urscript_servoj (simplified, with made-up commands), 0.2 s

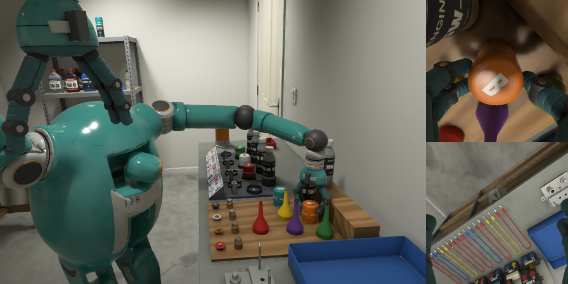R joints -13 147 44 71 -40 109 110, 388 -327 492, 0 0 -100, 0 100 0, 126, tips 0 -75 146, 12 74 147, -12 74 147. L joints 76 61 -67 69 -93 84 6, 557 361 66, -1 1 -100, 95 -31 -1, 47, tips 0 32 145, 12 -33 147, -12 -32 147. Torso joints 477. Base. Camera 724 -546 572, -49 82 -29, 86 50 -4
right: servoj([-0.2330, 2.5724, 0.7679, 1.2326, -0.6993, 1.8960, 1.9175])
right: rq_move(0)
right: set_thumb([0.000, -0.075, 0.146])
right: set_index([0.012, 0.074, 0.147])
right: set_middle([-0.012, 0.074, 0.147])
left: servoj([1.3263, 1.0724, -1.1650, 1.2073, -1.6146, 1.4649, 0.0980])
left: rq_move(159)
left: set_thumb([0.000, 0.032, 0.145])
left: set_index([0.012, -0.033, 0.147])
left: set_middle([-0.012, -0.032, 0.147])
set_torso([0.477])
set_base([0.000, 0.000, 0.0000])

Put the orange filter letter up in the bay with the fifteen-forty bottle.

right: servoj([-0.2318, 2.5709, 0.7677, 1.2344, -0.6997, 1.8959, 1.9180])
left: servoj([1.3516, 1.0913, -1.1557, 1.2266, -1.6023, 1.4987, 0.1058])
left: rq_move(191)
left: set_thumb([0.000, 0.019, 0.143])
left: set_index([0.012, -0.022, 0.145])
left: set_middle([-0.012, -0.022, 0.145])
